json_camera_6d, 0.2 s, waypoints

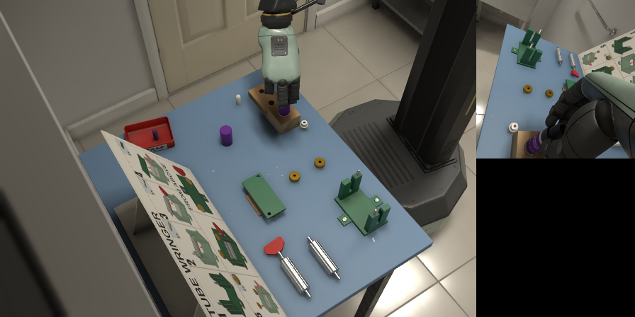R 107 -149 1195, 4 49 87, 3 87 -49, 19, tips 20 35 148, 30 72 149, 8 73 149, -13 52 67. Base. Camera 1036, -4 -56 -83
{"arm": {"position": [0.107, -0.149, 1.195], "rotation": [0.999, -0.044, -0.018, 0.030, 0.871, -0.491], "gripper": 0.019, "thumb": [0.020, 0.035, 0.148], "index": [0.030, 0.072, 0.149], "middle": [0.008, 0.073, 0.149], "ring": [-0.013, 0.052, 0.067]}, "base": [0.000, 0.000, 0.000]}

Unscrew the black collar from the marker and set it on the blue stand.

{"arm": {"position": [0.112, -0.148, 1.193], "rotation": [0.921, -0.346, 0.180, 0.390, 0.795, -0.465], "gripper": 0.003, "thumb": [0.021, 0.060, 0.140], "index": [0.029, 0.065, 0.147], "middle": [0.008, 0.063, 0.145], "ring": [-0.013, 0.052, 0.067]}, "base": [0.000, 0.000, 0.000]}
